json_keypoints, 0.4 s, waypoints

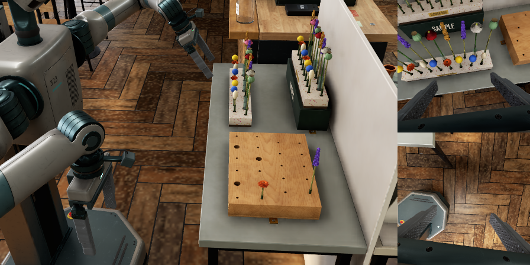R 378 -423 187, 0 0 -100, 0 -100 0, 128. L 509 397 184, 53 5 -84, 9 -100 0, 128. Base. Camera 715 -1048 926, -14 80 -58, 99 16 -1
{"right": {"points": [378.0, -422.7, 307.0, 378.0, -348.7, 187.0, 377.7, -496.7, 187.0]}, "left": {"points": [445.5, 390.5, 285.4, 516.3, 323.2, 183.8, 502.5, 470.5, 184.2]}, "base": [0.0, 0.0, 0.000]}

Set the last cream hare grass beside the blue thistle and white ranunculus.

{"done": true}
